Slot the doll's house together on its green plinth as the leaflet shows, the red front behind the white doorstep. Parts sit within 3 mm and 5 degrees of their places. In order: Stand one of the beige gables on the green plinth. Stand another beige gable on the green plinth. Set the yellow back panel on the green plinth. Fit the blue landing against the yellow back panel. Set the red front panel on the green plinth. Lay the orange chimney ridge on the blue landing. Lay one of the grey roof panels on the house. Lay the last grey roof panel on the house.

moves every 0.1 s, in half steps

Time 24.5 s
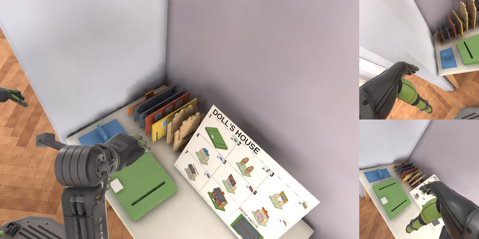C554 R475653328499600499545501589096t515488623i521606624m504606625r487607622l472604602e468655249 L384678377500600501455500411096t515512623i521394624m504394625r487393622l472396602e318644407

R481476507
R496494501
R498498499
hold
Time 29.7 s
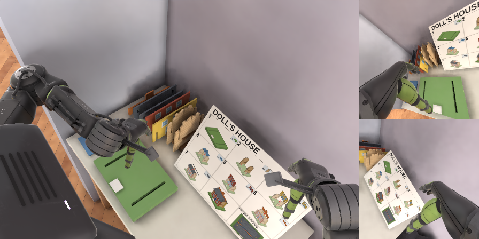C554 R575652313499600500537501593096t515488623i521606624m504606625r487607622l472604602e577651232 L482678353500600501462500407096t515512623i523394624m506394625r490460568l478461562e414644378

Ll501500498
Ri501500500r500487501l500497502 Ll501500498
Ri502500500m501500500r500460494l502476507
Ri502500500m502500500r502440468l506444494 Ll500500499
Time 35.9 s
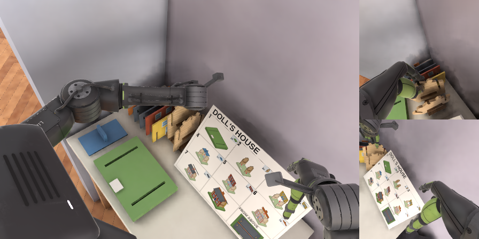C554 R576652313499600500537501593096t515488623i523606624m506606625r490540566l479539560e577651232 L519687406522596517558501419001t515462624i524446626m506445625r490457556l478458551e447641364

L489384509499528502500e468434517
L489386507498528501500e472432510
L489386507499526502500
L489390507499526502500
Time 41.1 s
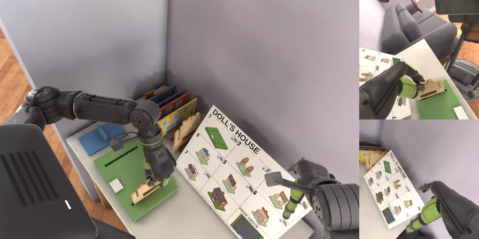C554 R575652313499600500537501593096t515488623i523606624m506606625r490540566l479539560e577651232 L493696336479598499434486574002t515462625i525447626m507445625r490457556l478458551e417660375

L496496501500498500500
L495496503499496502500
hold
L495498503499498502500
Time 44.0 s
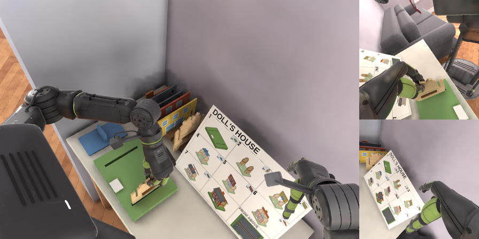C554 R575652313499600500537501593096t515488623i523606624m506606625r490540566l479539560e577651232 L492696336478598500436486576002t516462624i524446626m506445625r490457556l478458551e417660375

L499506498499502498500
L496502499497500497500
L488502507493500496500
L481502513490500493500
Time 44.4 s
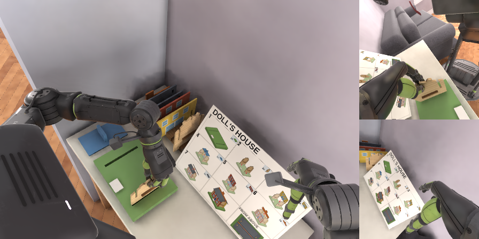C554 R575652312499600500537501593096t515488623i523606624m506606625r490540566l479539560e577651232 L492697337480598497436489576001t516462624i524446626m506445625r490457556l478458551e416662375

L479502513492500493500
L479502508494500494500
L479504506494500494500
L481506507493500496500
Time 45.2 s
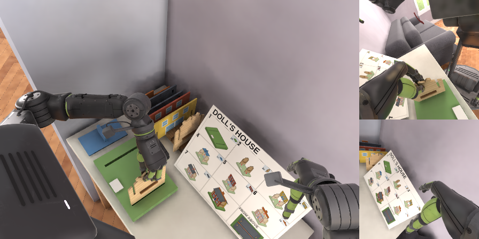C554 R575652313499600500537501593096t515488623i523606624m506606625r490540566l479539560e577651232 L489698341484598486436500577001t516462624i524446626m506445625r490457556l478458551e410666374

L501512502
L499514504
L497514503
L498514501e500500500
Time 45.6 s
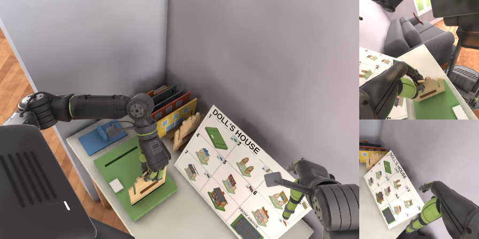C554 R575652312499600500537501593096t515488623i523606624m506606625r490540566l479539560e577651232 L490700341482597485436500577001t516462624i524446626m506445625r490457556l478458551e411667374

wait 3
L498506501
Lt499487496m500505498
hold
hold
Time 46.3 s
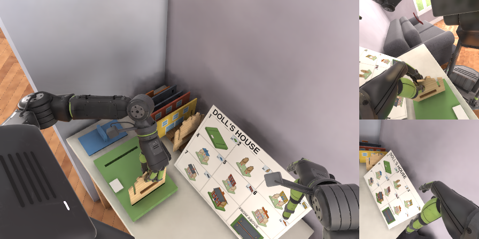C554 R575652312499600500537501593096t515488623i523606624m506606625r490540566l479539560e577651232 L490700341482597486437500577001t516462625i524446626m507445625r489457556l478458551e411666374

L498494501
L498484501
L498476499
L499474498
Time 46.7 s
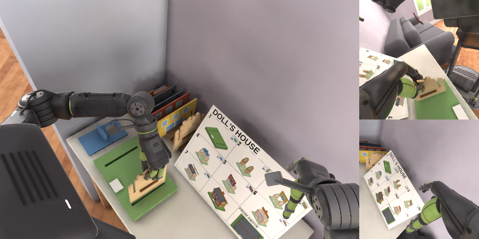C554 R575652313499600500537501593096t515488623i523606624m506606625r490540566l479539560e577651232 L490697342482597486436500577002t515462625i524446626m507445625r489457556l478458551e411665375

L497482497
hold
hold
hold
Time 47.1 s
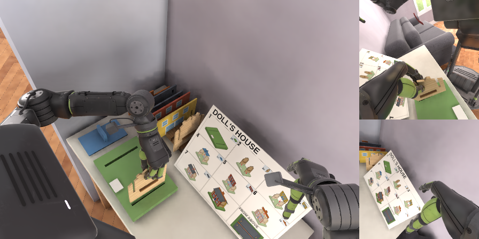C554 R575652312499600500537501593096t515488623i523606624m506606625r490540566l479539560e577651232 L490696341482597486436500577002t515462625i524446626m507445625r489457556l478458551e412664375

hold
L502502488506498500500
L505506478515496500500
L508506475519498500500
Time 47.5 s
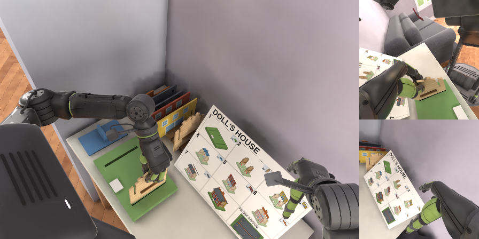C554 R575652313499600500537501593096t515488623i523606624m506606625r490540566l479539560e577651232 L491697339482598492435494576002t515462625i524446626m507445625r489457556l478458551e412663375

L508504475517498499500
L503502484511498499500
L497500495
hold
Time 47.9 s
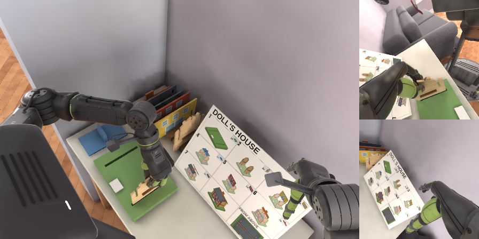C554 R575652313499600500537501593096t515488623i523606624m506606625r490540566l479539560e577651232 L492698337482598499435489575002t515462625i524446626m507445625r489457556l478458551e414662375

hold
hold
hold
L498500499
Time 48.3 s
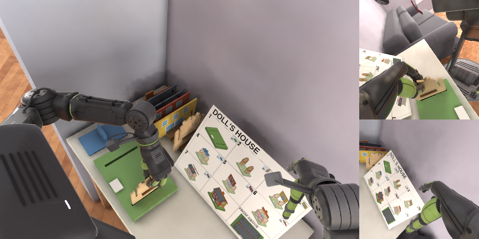C554 R575652313499600500537501593096t515488623i523606624m506606625r490540566l479539560e577651232 L492698337482598499435489575002t515462625i524446626m507445625r489457556l478458551e414662375

L496502501501500498500
L496506501
L496506501
L498504499
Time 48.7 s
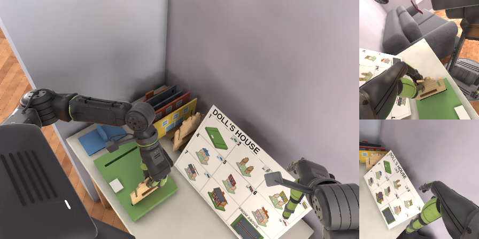C554 R575652313499600500537501593096t515488623i523606624m506606625r490540566l479539560e577651232 L491700337483599499434490575002t515462625i524446626m507445625r489457556l478458551e413663375

L498502499497500497500
L493500504494500494500
L486500510492500493500
L489500507
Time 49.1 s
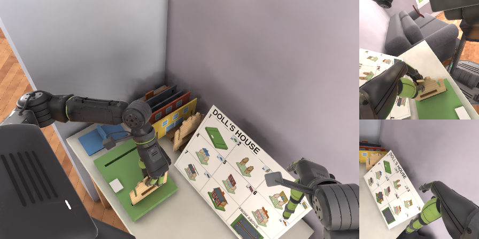C554 R575652313499600500537501593096t515488623i523606624m506606625r490540566l479539560e577651232 L490700338487599494434496575002t515462625i524446626m507445625r489457556l478458551e410665375

hold
hold
hold
hold
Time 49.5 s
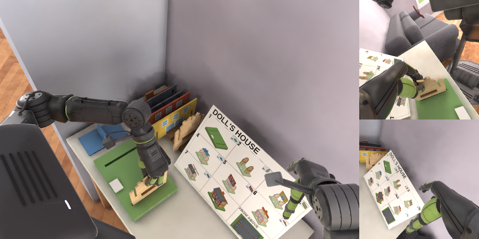C554 R575652312499600500537501593096t515488623i523606624m506606625r490540566l479539560e577651232 L490701338487599494434496575002t515462625i524446626m507445625r489457556l478458551e410666375

hold
L489496501497500497500
L484496505495500494500t501487495i499506498m499506497
L484498505494500494500
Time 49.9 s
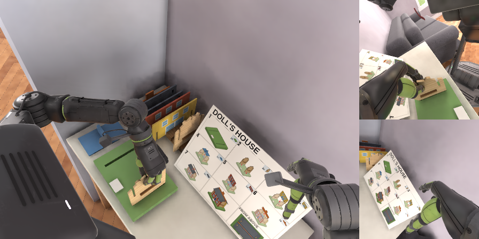C554 R575652313499600500537501593096t515488623i523606624m506606625r490540566l479539560e577651232 L489700339489599492434499575002t516462625i525446626m506445625r489457556l478458551e407666375

L486498506494500494500
L494500506494500498500
L503504505494500505500
L509504505496500507500
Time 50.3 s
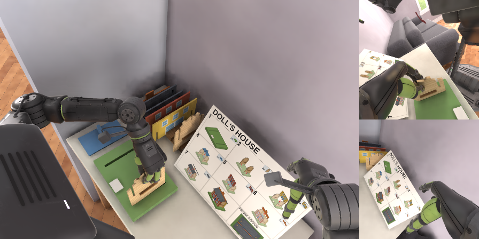C554 R575652313499600500537501593096t515488623i523606624m506606625r490540566l479539560e577651232 L488701340489598487434502575002t516462624i525446626m506445625r489457556l478458551e406668374

L508506507496500505500
L503506503
L499508502
L498508501
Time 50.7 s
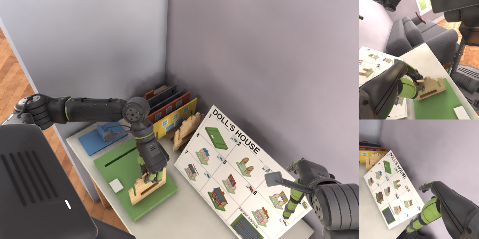C554 R575652313499600500537501593096t515488623i523606624m506606625r490540566l479539560e577651232 L490703341487598486434502575002t516462624i525446626m506445625r489457556l478458551e408669374

L498506499
L498502499
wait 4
Lt501493498i499503499m500503499
Lt501500500i500501500m500501500
Lt500502500i500498500m500498500
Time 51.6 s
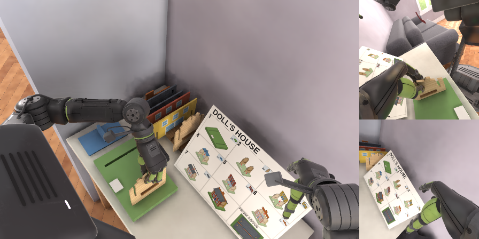C554 R575652313499600500537501593096t515488623i523606624m506606625r490540566l479539560e577651232 L490704341487598486434502575003t516463625i525446626m506445625r489457556l478458551e408669374

Lt500504500i500496500m500496500
Lt500507500i502488501m500492500r500501502l500501501
Li499491500m500494500r501503504l501502505
Lt500503500i499496499r500501505l500501503
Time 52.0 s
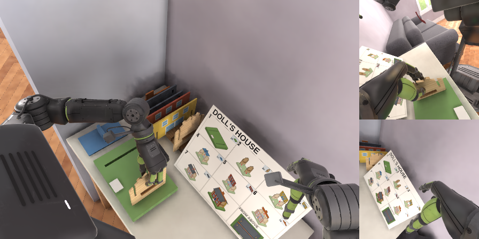C554 R575652313499600500537501593096t515488623i523606624m506606625r490540566l479539560e577651232 L490704341487598486434502575018t515470625i526437626m506438625r490458558l478459553e408669374

L498498499i498500499r500501504l501501505
Lr500501504l501501504
L498500499499500502500r500500505
Lr500500506
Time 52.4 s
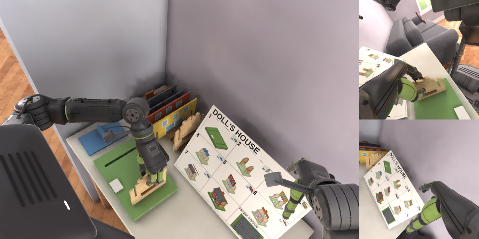C554 R575652312499600500537501593096t515488623i523606624m506606625r490540566l479539560e577651232 L490703341487598486434502575018t516470625i524437625m506437625r490460562l479461558e408669374

Lr500500506l500500502
Re501512509 Lr500500507
Re503522518 Lr500499506
Re503522524
